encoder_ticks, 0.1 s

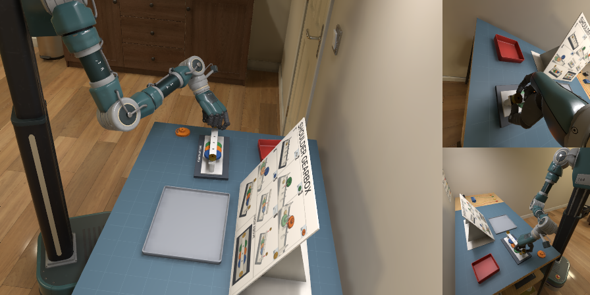R joints 15 16 -34 97 -16 -101 86, 498 -150 60, 0 0 -100, 54 -84 0, 14, tips 15 26 107, 18 66 108, 6 45 63, -10 43 56, -22 42 51. Torso joints 826. Base. Camera 84 -1275 801, 30 77 -57, 94 -32 7
2223,2228,1662,3157,1868,904,3024,14,15,26,107,18,66,108,6,45,63,-10,43,56,-22,42,51,826,0,0,2048

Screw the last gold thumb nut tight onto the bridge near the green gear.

2200,2330,1635,3227,1966,1053,2866,19,16,23,106,17,70,107,6,44,70,-10,41,62,-21,40,55,826,0,0,2048
